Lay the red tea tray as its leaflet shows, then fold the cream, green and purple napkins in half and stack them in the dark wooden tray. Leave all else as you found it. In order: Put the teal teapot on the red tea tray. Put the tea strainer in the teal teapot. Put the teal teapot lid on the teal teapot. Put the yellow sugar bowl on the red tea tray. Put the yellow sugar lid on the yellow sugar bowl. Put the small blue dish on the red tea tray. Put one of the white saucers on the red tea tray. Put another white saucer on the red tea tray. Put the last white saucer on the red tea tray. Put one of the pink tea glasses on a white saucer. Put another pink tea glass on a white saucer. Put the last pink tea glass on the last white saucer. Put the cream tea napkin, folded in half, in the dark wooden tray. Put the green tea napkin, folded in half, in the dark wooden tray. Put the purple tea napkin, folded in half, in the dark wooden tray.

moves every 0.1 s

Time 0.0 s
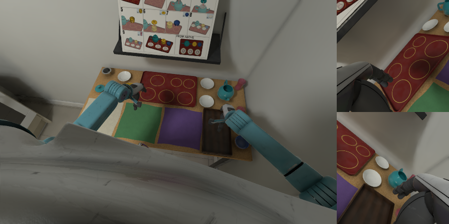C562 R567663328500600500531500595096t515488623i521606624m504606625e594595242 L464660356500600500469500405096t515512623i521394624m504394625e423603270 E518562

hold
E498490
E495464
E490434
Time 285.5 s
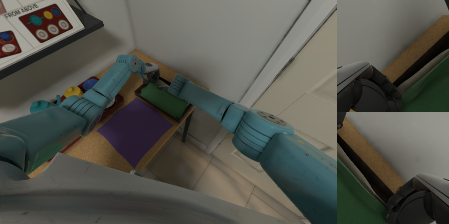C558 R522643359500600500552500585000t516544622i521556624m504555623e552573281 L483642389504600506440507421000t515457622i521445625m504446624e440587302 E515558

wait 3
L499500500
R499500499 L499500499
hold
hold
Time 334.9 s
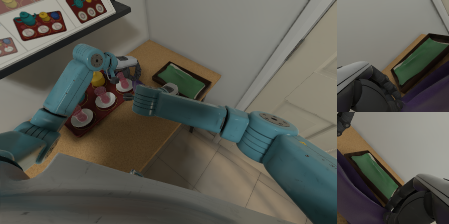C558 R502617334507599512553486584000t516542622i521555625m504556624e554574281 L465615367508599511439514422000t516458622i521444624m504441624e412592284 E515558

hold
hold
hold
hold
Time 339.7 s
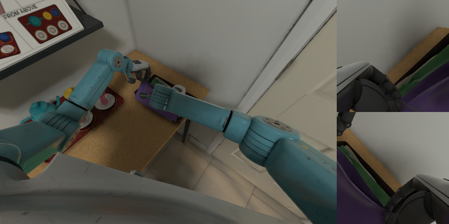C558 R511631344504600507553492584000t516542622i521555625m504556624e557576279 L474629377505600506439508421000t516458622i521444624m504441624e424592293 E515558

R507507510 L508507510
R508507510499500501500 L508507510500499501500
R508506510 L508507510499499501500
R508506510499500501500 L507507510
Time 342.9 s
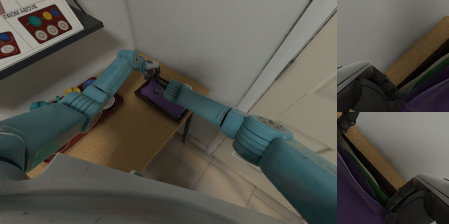C558 R519643355501600502553497585000t516542622i521555625m504556624e553576279 L483640389502600503440504420000t516458622i521444624m504441624e440585304 E515558

R497501497e502498500
R498501497
R497501496500500500500
R497500496501500500500
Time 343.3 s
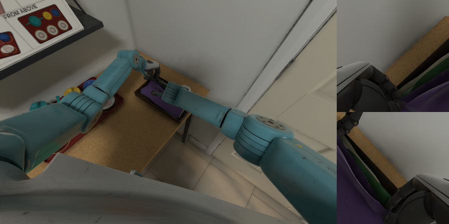C558 R518643353502600503553496585000t516542622i521555625m504556624e553576280 L483639389502600503440504420000t516458622i521444624m504441624e440585304 E515558

R497500497
R498501497
hold
hold
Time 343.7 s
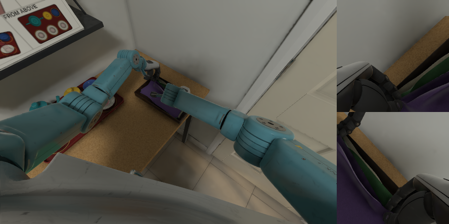C558 R517643352502600504553496585000t516542622i521555625m504556624e553576279 L483640389502600503440504420000t516458622i521444624m504441624e440585304 E515558

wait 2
R501499502
R502499503t500504499i499496498m500499500 Lt500498500i500503499
R503498504t500494501i500504500m500505501 L500499500t499507502i500497501m500497501
R504498504t500492502i500505501 Lt499511502i500494501m500496501
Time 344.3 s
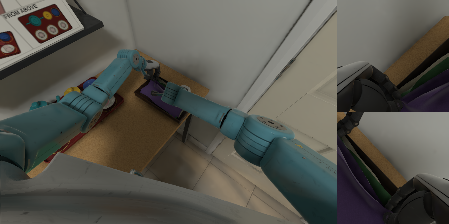C558 R518642353502600504553496585001t515541622i521556624m504557624e553576279 L483639389502600503440504420001t516459622i521444624m504441624e440585304 E515558

R504497504t500485502i500512501m500510501 L500499500t499513502i500491501m500494501
R503496504t500493502i500505501m500503501 L500499500
R503495504t500492500i500507500m500506500 L501498501
R503495505t500494500i500505500m500506500 L501497502
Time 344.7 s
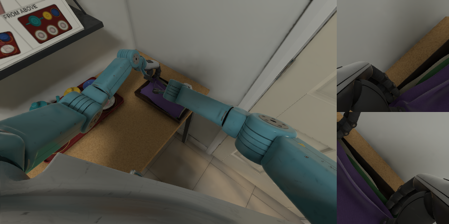C558 R519641355502600504553496585021t515529625i521565626m504565625e554575280 L484639390502600503440504420021t515471624i521435625m504435625e440585304 E515558

R504494505i500505500 L502495502
R504492505 L502493502
R504490505 L502491502
R503489505e505492505 L502490503t500502500i500498500m500498500
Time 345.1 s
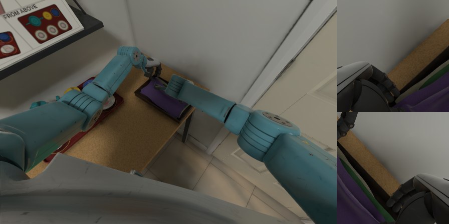C558 R521637357502600504553496585031t515524624i521570626m504570625e555573281 L484636390502600503440504420022t515472624i521435625m504435625e440584305 E515558

R502488503e506491505 L501489502
R502487502 L500489500t500503500i500497500m500497500
R501486501 L499489499t500504500i500497500m500496500
R500487500 L499490499m500497500
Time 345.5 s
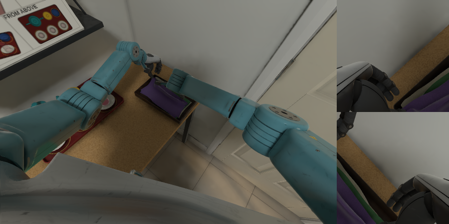C558 R522633358502600504553496585031t515524624i521570626m504570625e558570283 L485632391502600503440504420027t515474624i521432625m504432625e440584305 E515558

R500492500 L500494499
hold
L500500500
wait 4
L501500500
hold
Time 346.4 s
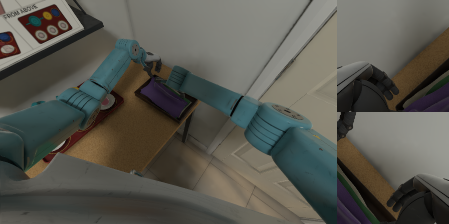C558 R522630358502600504553496585031t515524624i521570626m504570625e558570283 L484630391502600503440504420031t515477624i521431625m504430625e439584305 E515558

hold
hold
R500494496501499499500t500495500i500505500m500505500 L497494494500499499500t501506500i500494500m500494500
R501489491502499498500t500498500i500502500m500502500 L494488488501498498500t501503500i500497500m500497500
R504487487503499498500t500493500i500507500m500506500 L491486483503497498500t500507500i500492500m500493500
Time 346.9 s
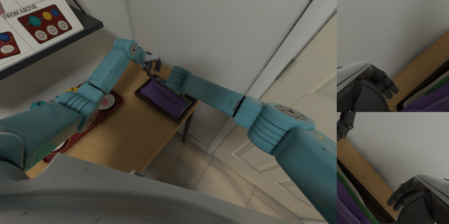C558 R522628357503600505552494585037t515521624i521573626m504573625e561570283 L483627388503600504441505420038t515480624i521427625m504426625e436586303 E515558

R506487484502498499500t500498500i500502500m500501500 L490487478503497498500t500502500i500498500m500498500
R511489481502498499500t500493500i500506500m500506500 L489490472502497498500t500507500i500493500m500493500
R514490479502497498500t500498500i500501500m500501500 L487492468501496499500t500502500i500498500m500498500
R517493477502497498500t500493500i500506500m500506500 L486494466501496499500t500507500i500493500m500494500
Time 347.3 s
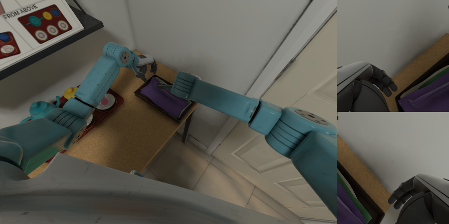C558 R526622349505599510549489587046t515516625i521577626m504578625e572572281 L479622377506600508445510417049t515485624i521421625m504421625e427593293 E515558

R519495476502497499500t500498500i500502500m500501500e533501491 L486495466501497499500t500502500i500498500m500499500
R520496475502496499500t500494500i500507500m500507500 L487496465501497499500t500507500i500494500m500494500
R521495476502496499500t500499500i500502500m500502500 L486496465501497500500t500502500i500499500m500498500
R520496476501497499500t500494500i500506500m500507500 L486496465501497499500t500507500i500494500m500493500
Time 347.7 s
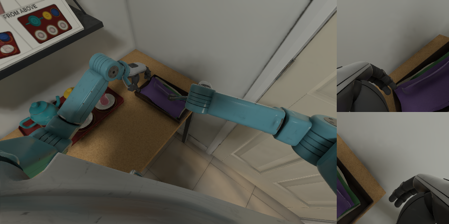C558 R535620338506599514543485589056t515511625i521583626m504583625e587572276 L472620362506599511450513415059t515490624i521416625m504416625e417597280 E515558

R519497477501497499500t500498500i500502500m500502500 L486497465501496499500t500502500i500498500m500498500
R517497479502497498500t500492500i500507500m500507500 L487497467t500507500i500493500m500493500
R516497480502497498500t500497500i500502500m500502500e522496488 L488496469500497500500t500502500i500498500m500498500
R515497482501497499500t500493500i500507500m500507500 L489497472501497499500t500507500i500493500m500493500
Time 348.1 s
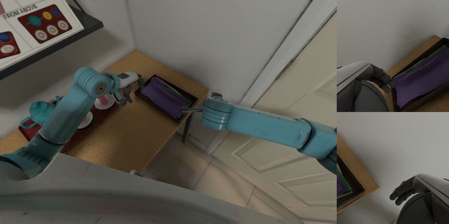C558 R542619329507598517539481590067t515506625i521588626m504588625e597572270 L467618347507599513454515412070t515496624i521411625m504411625e409599267 E515558

R514497484501498500500t500497500i500503500m500503500 L490497474501497499500t500502500i500498500m500498500
R512498485501498499500t500492500i500508500m500508500 L491498477t500507500i500493500m500493500
R510498487t500496500i500503500m500503500 L492498480500498500500t500503500i500498500m500498500
R509498489500499499500t500492500i500507500m500508500 L493498484t500507500i500493500m500493500
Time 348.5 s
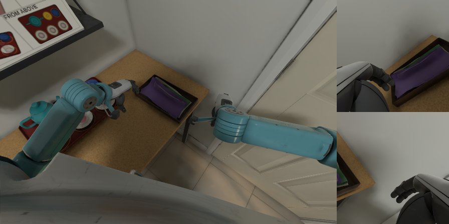C558 R548617322508598519536479591081t515499625i521595626m504595625e604571265 L463617337508599515458517411082t515502624i522405625m504405625e405598256 E515558

R507498491501498500500t500489499i500509499m500511500 L495499487500499500500t500510499i500491499m500489500
R504499495i500509498 L497499492t501509499i500490499
R502500499500500500500m500506500 Lt501506499
hold
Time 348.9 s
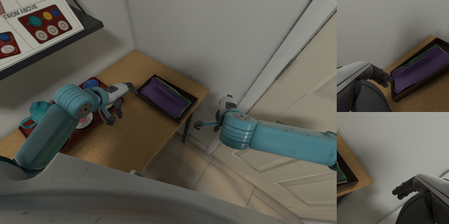C558 R550617320508598520534479591096t515489623i521602625m504605626e607571263 L461617333507599515458517411096t515511623i522394624m504394625e403598253 E515558

R500500500
hold
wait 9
B499500500
B494494500
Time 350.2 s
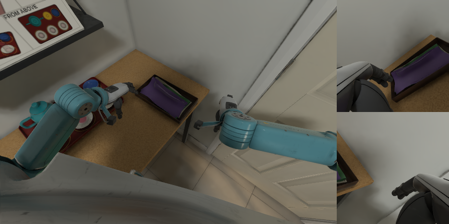C558 R550617320508598520535479591096t515488623i521601626m504606626e607571262 L461617333507599515458517411096t516513623i522394624m504394625e403598253 E515558

B486485500
B478474500
B470465501
B464460501
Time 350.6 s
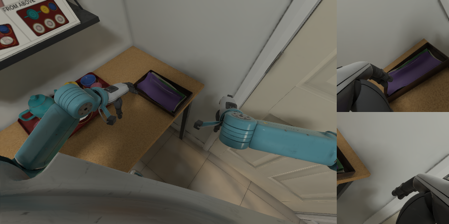C558 R550617320508598520535479591096t515488623i521601626m504606626e607571262 L461617333508599515458517411096t516513623i522394624m504394625e403598252 E515558

B462457501
B463458500
B466461500
B471467501
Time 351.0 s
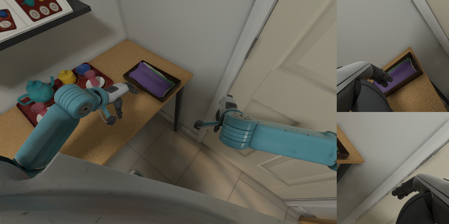C558 R550617320508598520535479591096t515488623i521601626m504606626e608571261 L461616334507599515458517411096t516513623i522394624m504394625e405598251 E515558

L499501501 B478475501
B487485500
hold
hold
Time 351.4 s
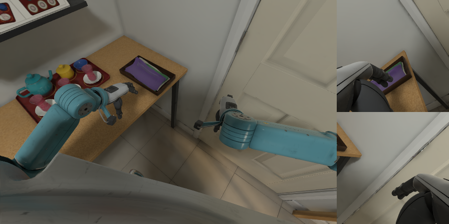C558 R550617320507598520535479591096t515488623i521601626m504606626e606571263 L461616334507599515458517411096t516513623i522394624m504394625e403598253 E515558

hold
hold
hold
hold
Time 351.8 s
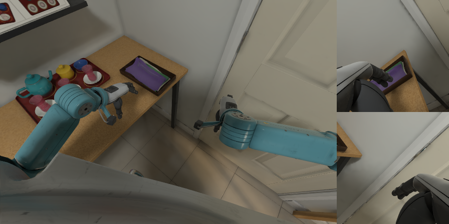C558 R550617320508598520535479591096t515488623i521601626m504606626e607571263 L461617334507599515458517411096t516513623i522394624m504394625e403598253 E515558

hold
hold
hold
hold
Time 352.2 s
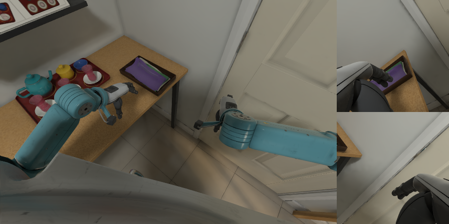C558 R550617320508598520535479591096t515488623i521601626m504606626e607571263 L461617334507599515458517411096t516513623i522394624m504394625e403598253 E515558

hold
hold
hold
hold
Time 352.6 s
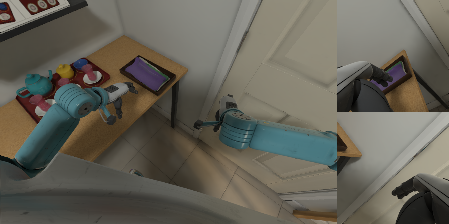C558 R550617320508598520535479591096t515488623i521601626m504606626e607571263 L461617334507599515458517411096t516513623i522394624m504394625e403598253 E515558

hold
hold
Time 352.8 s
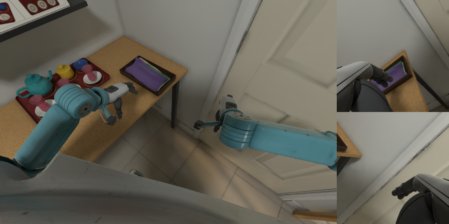C558 R550617320508598520535479591096t515488623i521601626m504606626e607571263 L461617334507599515458517411096t516513623i522394624m504394625e403598253 E515558

hold
hold
hold
hold
hold
hold
hold
hold
hold
hold
hold
hold
hold
hold
hold
hold
hold
hold
hold
hold
hold
hold
hold
hold
hold
hold
hold
Ri500504499
done
